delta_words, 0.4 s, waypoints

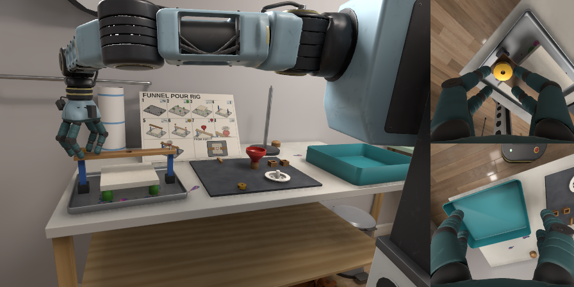R 572 49 847, 0 100 0, -100 0 -3, 112, tips 19 -66 131, 19 66 131, -19 66 131, -19 -66 131. L -336 205 624, 0 100 0, 45 0 89, 33, tips 18 24 131, 19 -25 131, -19 -24 131, -19 24 131. Base. Camera 338, 1 26 97, 100 -6 0

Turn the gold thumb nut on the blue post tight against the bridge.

R right 0 tipaway 0 L left 1 away 17 ccw 56t500500500i500500500m500500500r500501500 B500500500
